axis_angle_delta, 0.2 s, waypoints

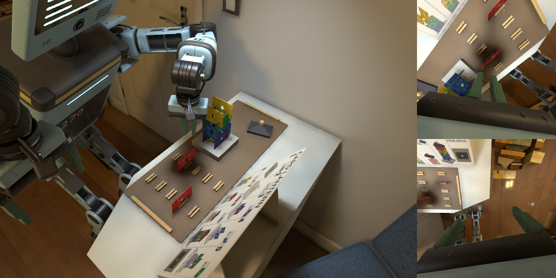R 422 -329 342, 0 0 -100, 0 -100 0, 110. L 481 74 169, 0 0 -100, -95 -33 0, 17. Base. Camera 782 -450 757, -28 64 -72, 90 43 3

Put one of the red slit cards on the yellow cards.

right position: 0.0 0.0 0.0
left position: -0.4 -1.2 -2.0; rotation: -0.03 -0.01 -1.00 9.0
